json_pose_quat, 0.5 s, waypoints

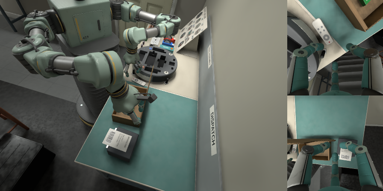R 690 -124 261, 22 31 -92, 16 -95 -28, 30, tips 0 -23 147, 19 11 147, -20 11 147. L 362 103 96, 0 0 -100, 40 -92 0, 67, tips 0 41 147, 36 -21 146, -36 -21 146. Base. Camera 863 -299 710, -40 45 -80, 63 76 11
{"right": {"position": [0.690, -0.124, 0.261], "rotation": [0.149, -0.979, -0.064, -0.124], "gripper": 0.030, "thumb": [0.000, -0.023, 0.147], "index": [0.019, 0.011, 0.147], "middle": [-0.020, 0.011, 0.147]}, "left": {"position": [0.362, 0.103, 0.096], "rotation": [0.002, -0.979, -0.205, -0.002], "gripper": 0.067, "thumb": [0.000, 0.041, 0.147], "index": [0.036, -0.021, 0.146], "middle": [-0.036, -0.021, 0.146]}, "base": [0.000, 0.000, 0.000]}

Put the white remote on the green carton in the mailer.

{"right": {"position": [0.690, -0.123, 0.261], "thumb": [0.000, -0.022, 0.146], "index": [0.020, 0.011, 0.147], "middle": [-0.020, 0.012, 0.146]}, "left": {"position": [0.352, 0.095, 0.054], "rotation": [0.000, -0.979, -0.206, -0.001], "gripper": 0.068, "index": [0.036, -0.021, 0.147]}}
